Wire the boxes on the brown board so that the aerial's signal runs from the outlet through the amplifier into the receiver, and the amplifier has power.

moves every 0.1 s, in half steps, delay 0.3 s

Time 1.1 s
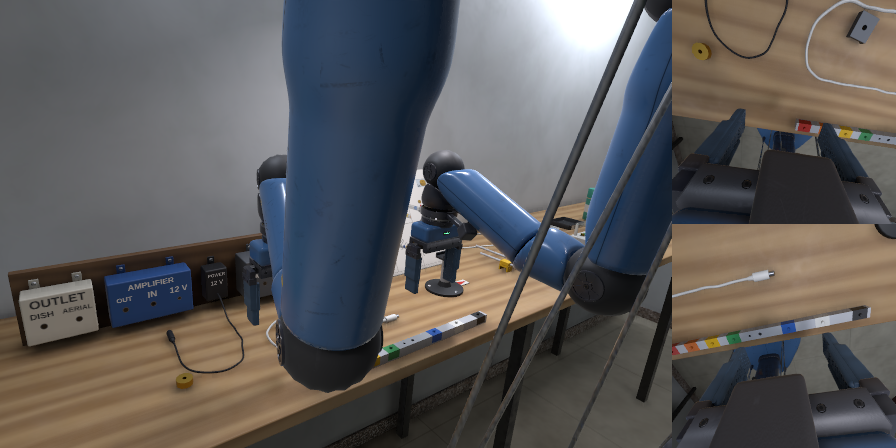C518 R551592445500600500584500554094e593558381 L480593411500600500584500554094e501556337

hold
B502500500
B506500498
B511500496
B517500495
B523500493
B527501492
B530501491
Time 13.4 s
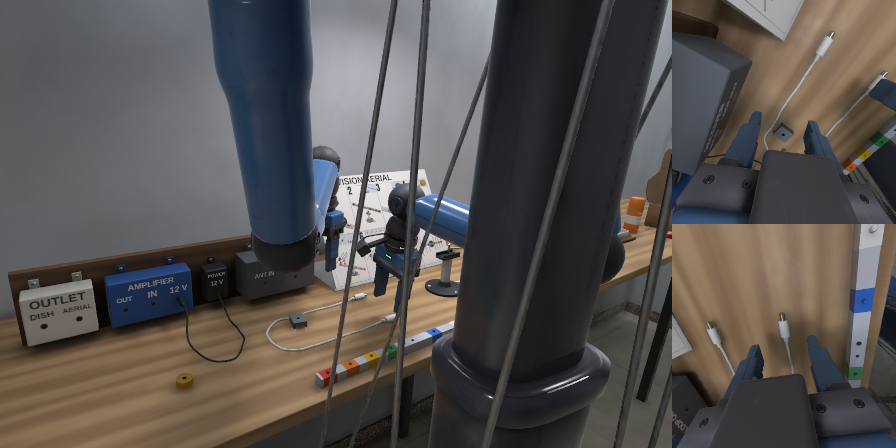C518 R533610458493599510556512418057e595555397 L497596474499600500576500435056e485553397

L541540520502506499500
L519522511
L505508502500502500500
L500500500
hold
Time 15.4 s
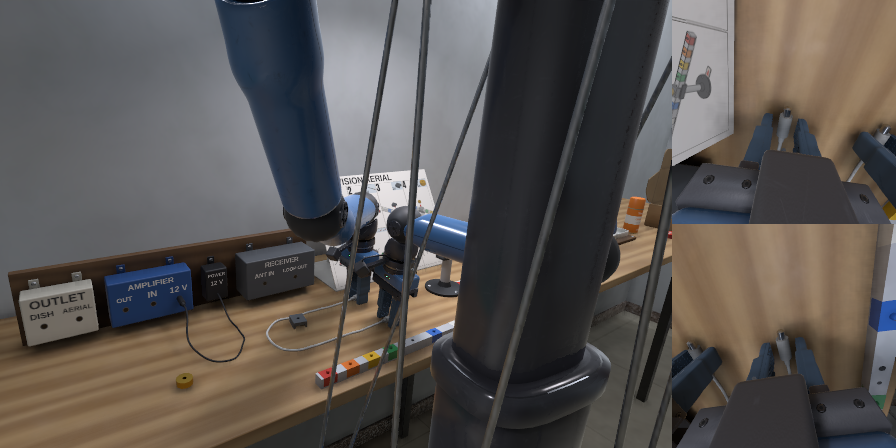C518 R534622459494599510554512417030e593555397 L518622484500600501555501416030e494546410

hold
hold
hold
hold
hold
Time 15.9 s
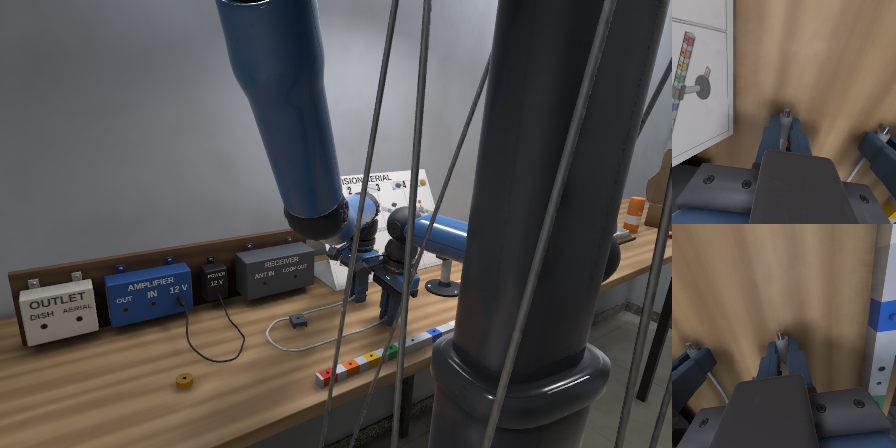C518 R534622459494599510554512417014e593555397 L518622484500600500555500416014e494545411

R500486500 L500486500502500499500
R500468500 L497468499
R496446495 L484444494502500499500
R489428492501500502500 L469426486502500499500
R484416490503498501500 L455416479504498498500
R480414490503496501500 L446414475506496499500
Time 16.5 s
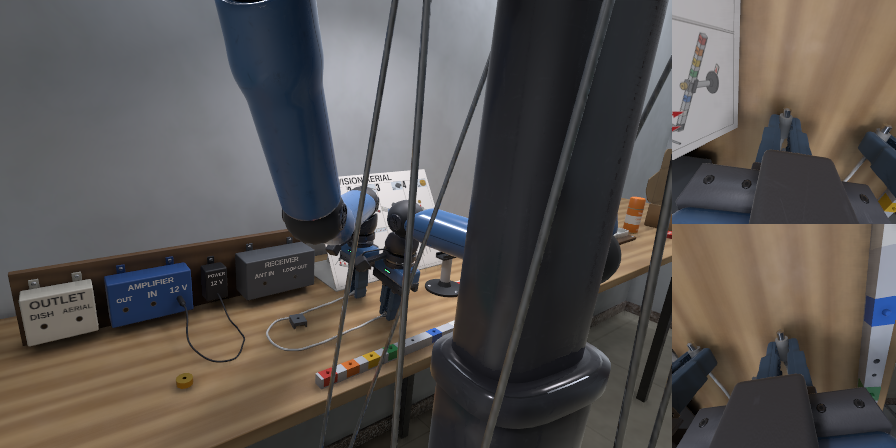C518 R534617459493599510554512417013e594555397 L517618484500600501555501416013e494546409

R474420492504492503500 L436418468508492498500
R467426496504488505500 L428422466508488498500
R463430498504486505500 L426426465511486499500
R463432498504484505500 L425428463515484499500
R462430500507484506500 L423428464517482499500
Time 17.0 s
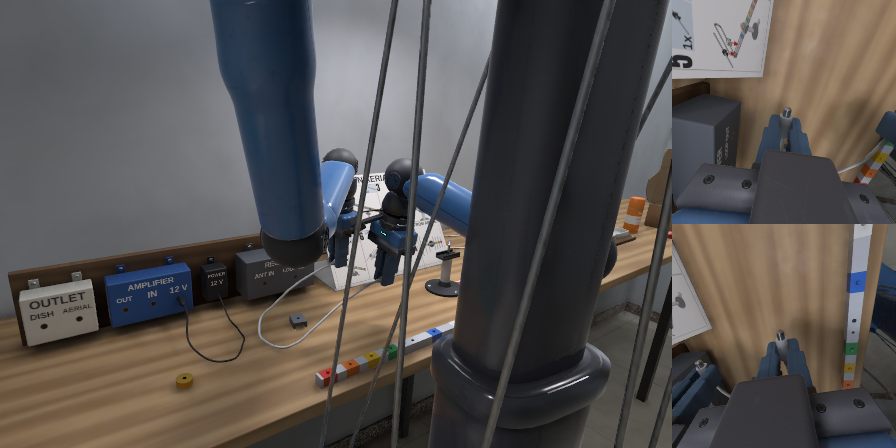C518 R528595457491599513557516420013e594555399 L503595478502600507559505419013e487552398

R462430498508482507500 L422428462517482499500
R460440499508476507500 L420438458518476500500
R457454498510468506500 L420452452518468500500
R454474496512456501500 L417474442512456497500
R451492495511446495500 L415492432506444493500
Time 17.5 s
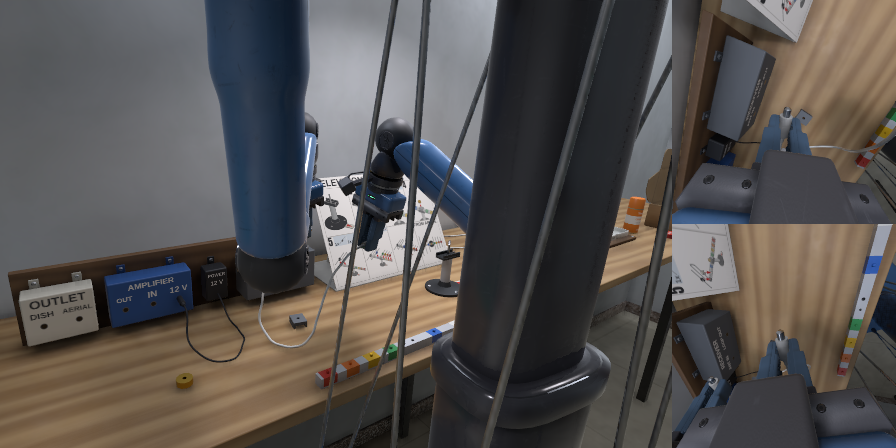C518 R518576457483597517569524431013e587557407 L482575467501597523571515431013e481556386

R449498495510442493500 L412502427501440493500
R449500495510440493500 L411504425501438493500
R448500494513440494500 L411504425501438493500
R450500493513440494500 L414504426501438493500
R451506495509442491500 L415510428499440494500
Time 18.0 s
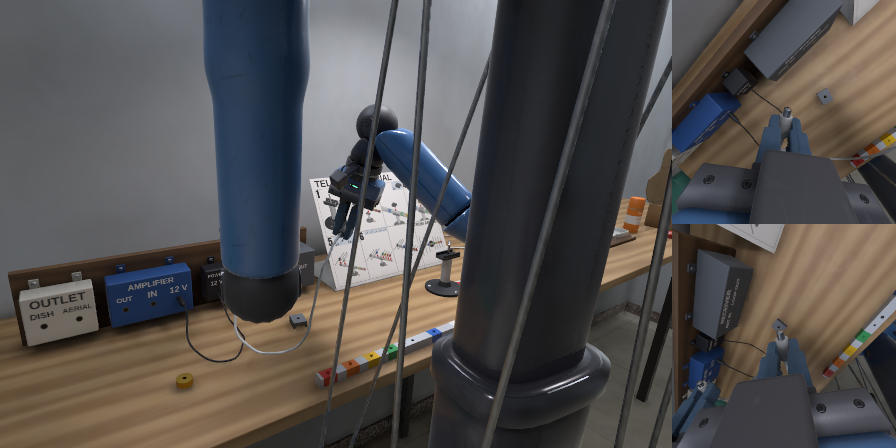C518 R504571456477596516592527473013e578558413 L459570450493595529595515472013e479558370

R454516496505446487500 L416520431497444495500
R456540501501456484500 L421544445489454492500
R456562505498466481500 L427566457484462490500
R457576507495470480500 L428578466483468488500
R457580507493472481500 L430584469485472487500
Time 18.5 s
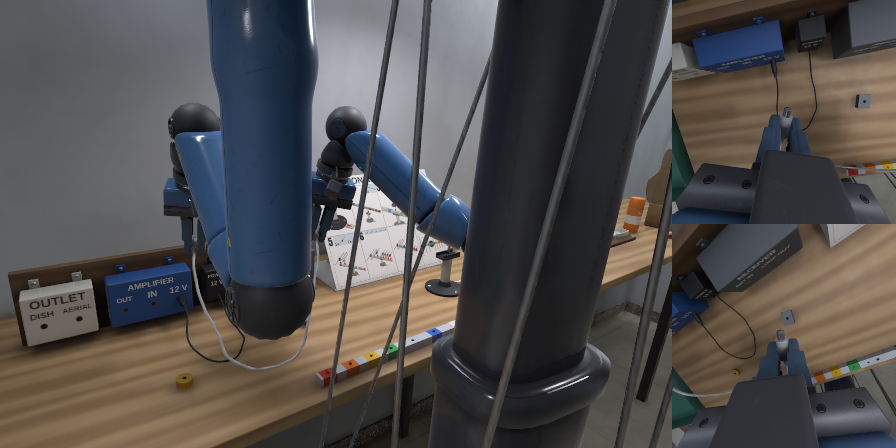C518 R491574454478597511595518527013e567558418 L436573430486596523596508526013e483558361

R458580509495476485500 L433582476488474488500
R457578516497480488500 L438580485489476490500
R457574527498486490500 L440576509491484491500
R457566536497494493500 L444570531494494492500
R465550534497498495500 L457554536495498494500
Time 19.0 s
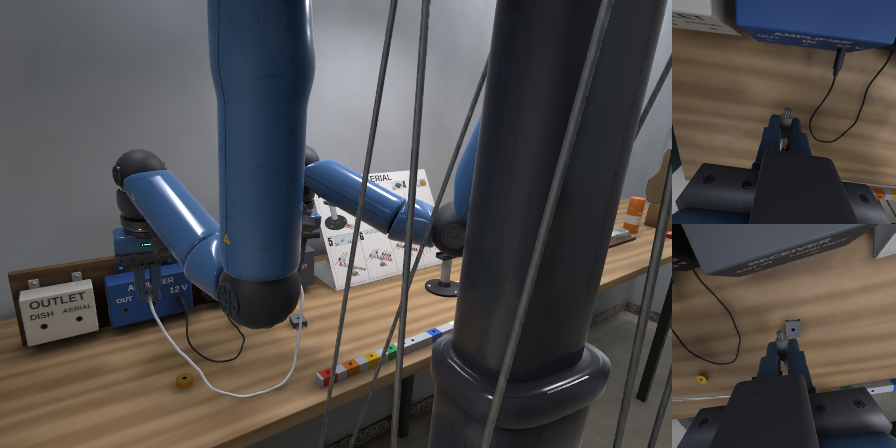C518 R479595456494600503586504551013e555555423 L417595422494600507586502551013e480558366

R477534526498500496500 L472536529496500495500
R489516514 L487516515
hold
hold
hold
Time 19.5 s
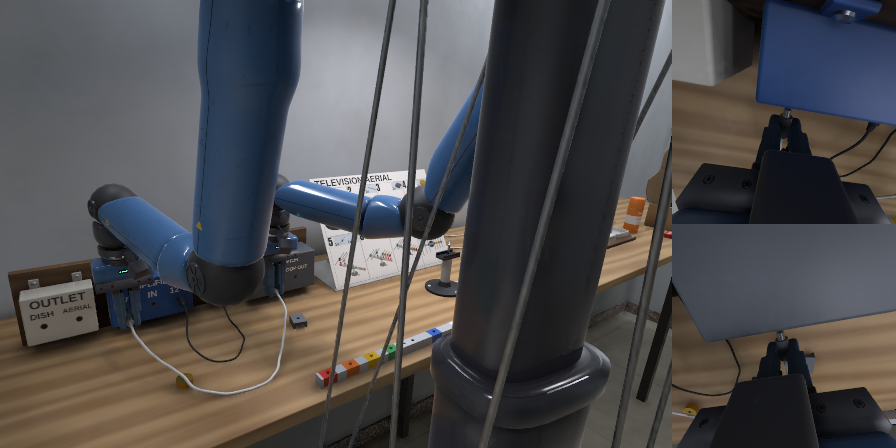C518 R469610464500600500583500555013e543550430 L405611429500600500584500555013e467557377

hold
hold
R499502503 L498502501
R498500501 L498502501
L500500500
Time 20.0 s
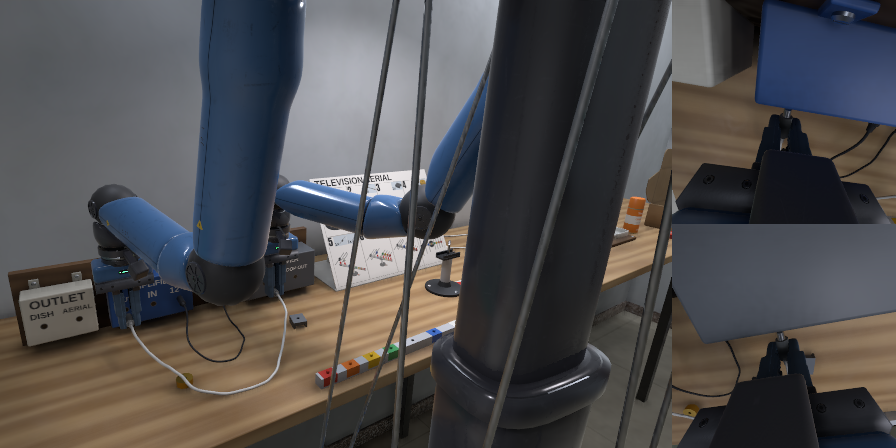C518 R470610464500600500584500555013e542550430 L406610428500600501584500555013e467557377

hold
hold
hold
R494500512 L494500510
R490500520 L488498521
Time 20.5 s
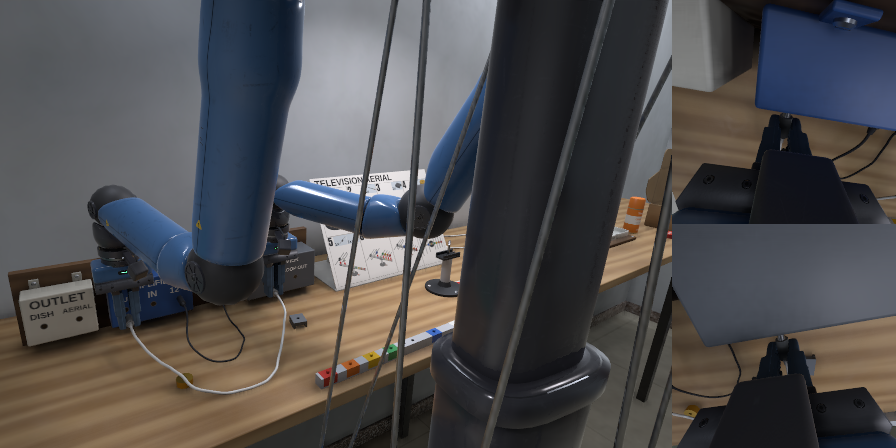C518 R469610464500600500584500555013e542550430 L405611429500600501584500555013e466557377

R486500522 L485498525498500501500
R486500522 L486500522
R487498519 L488500517
R490498516 L488498517
R488500517 L488500517
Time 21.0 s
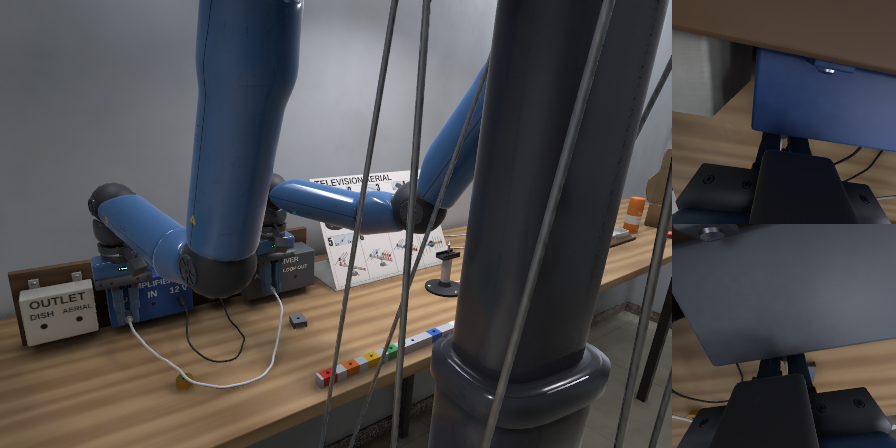C518 R467610468500600500584500555013e539548432 L403611433500600500584500555013e464556380

R484500523 L485500520
R482500526 L483500524
R480500527 L482500526
R480500527 L481500525
R485500520
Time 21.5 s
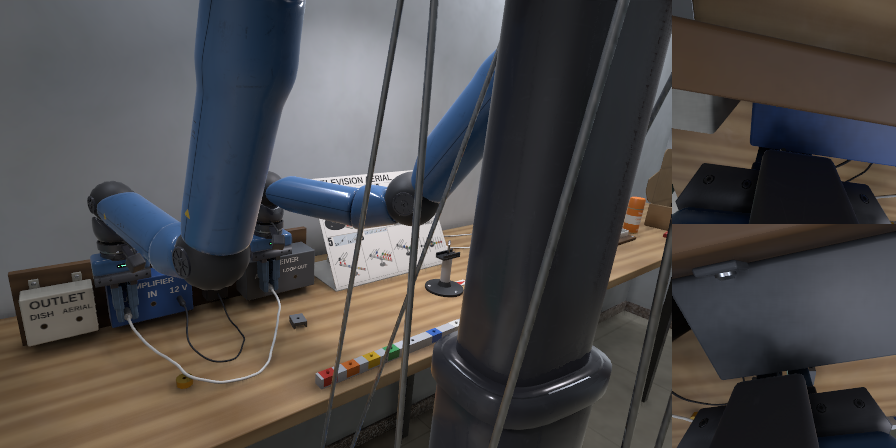C518 R466610470501600499584500555013e535546435 L402610435501600499584500555013e460554383

R489500514504500503500 L488500512
R494500507 L494500505
R498500501 L498500501
R501500497 L503500496
R503500496 L503500496
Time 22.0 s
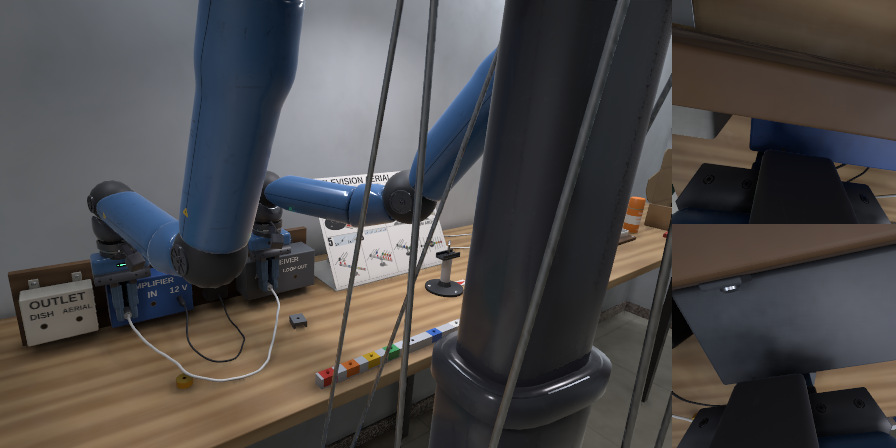C518 R465610471501600499584500555013e534545436 L401611436501600499584500555013e459554384

hold
hold
hold
R501498497500500500518 L501500497500500500519
hold
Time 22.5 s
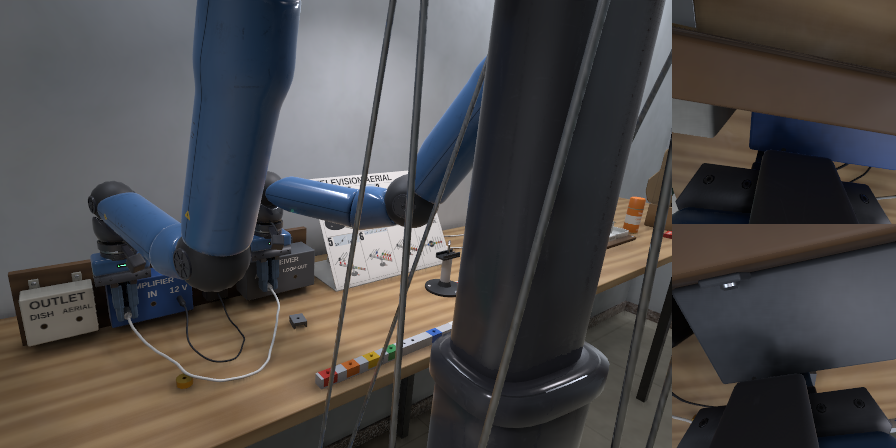C518 R465610471500600500584500555013e536546435 L401611436500600500584500555013e461555383

hold
hold
R501500497 L501498497
hold
R500498500 L500498500
R504488498 L502488499
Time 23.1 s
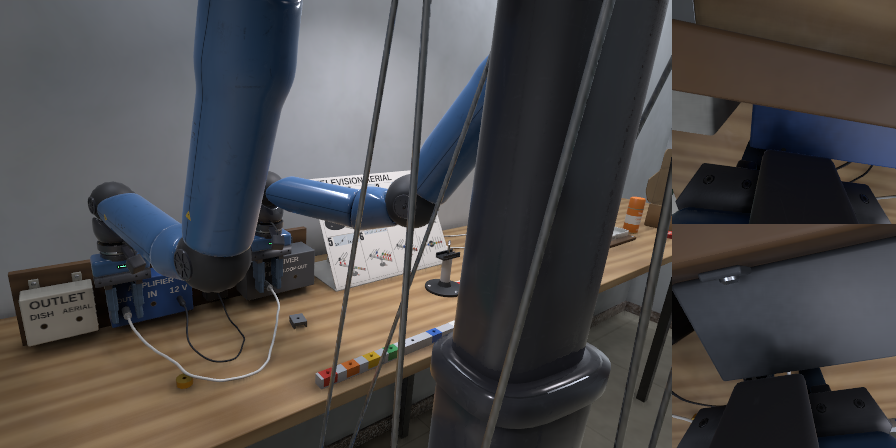C518 R465610471500600500584500555031e536546435 L401611435500600500583500555032e461555382

R506476493 L504474494503500501500
R513456485501500502500 L512456483504500505500
R521438479502500504507 L522438476504500505513
R535426485506496504500 L534422477509498505500
R546420498509494505512 L542414482512494506523
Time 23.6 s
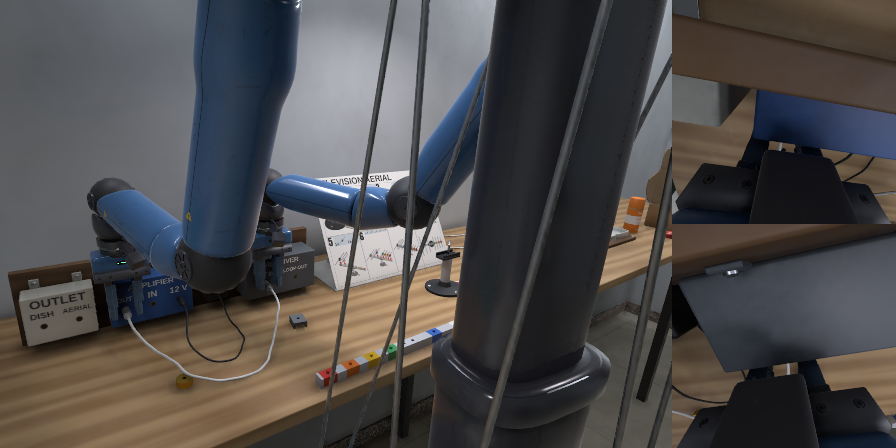C518 R466607470500600500584500555031e537547434 L402608435499600501584500555032e462555382

R553418514512492506500 L549414501514492507500
R557420531514490507500 L553420523518492505500
R560430551517490507500 L559432549519492502500
R563438567520488508500 L562444570520490499500
R564442574520486508500 L563450581519488498500
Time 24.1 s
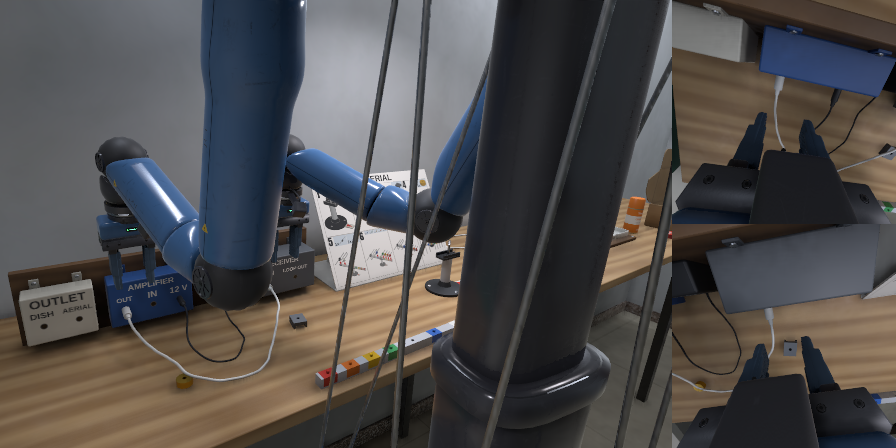C518 R476587468495600507581500558043e547552430 L411587430493599510581500558051e470557375

R565444575520488506500 L562450583518488496500
R563444576520488504500 L562450583518490496500
R563444576520488504500 L564450583517490494500
R565444575521490501500 L564450583516490492500
R564444574521490501500 L563450581514490493500
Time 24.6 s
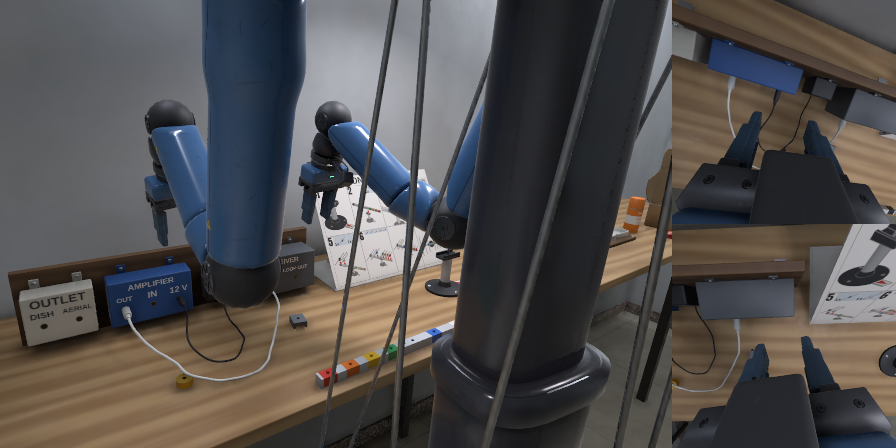C518 R493570486485596523574496567043e556554430 L428571449491596527575489565055e472557378

R564442574519488502500 L563450581513490494500
R563444572519488502500 L563450581513490496500
R555452565516490501500 L563450581515490495500
R545460552513494500500 L561452577513492494500
R525474530506496499500 L548462559509494496500
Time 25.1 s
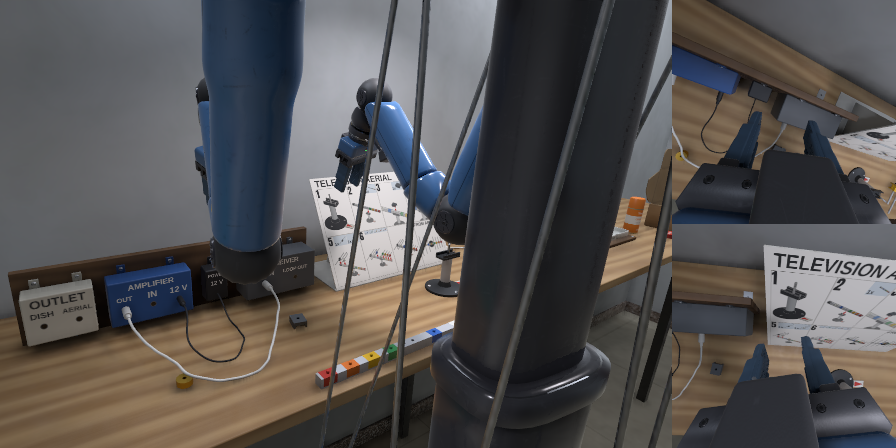C518 R510554506479590538567485573043e559554437 L445557471492592539568476570055e471554391

R509490509 L532474540505494497500
L514488520
R499500498
L499500498
hold
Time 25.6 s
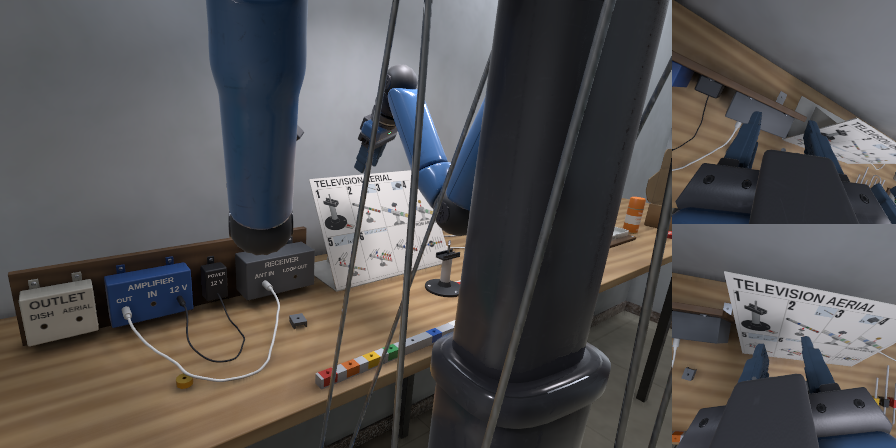C518 R521545518476586544562479576043e561552443 L460546490492588547561467572055e474549405

hold
hold
L502498499
R501498497
hold
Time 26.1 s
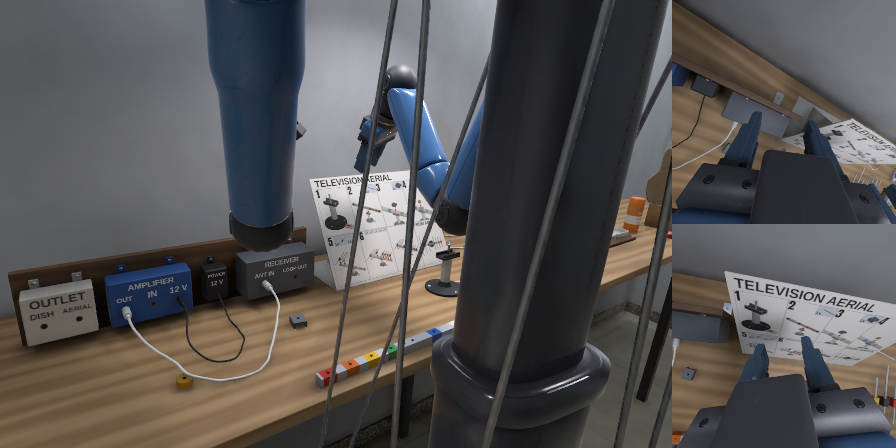C518 R520545518476586544562479575043e561552443 L460546490492588547561467572055e474549405

hold
hold
B499499500
B498497501
B498493503
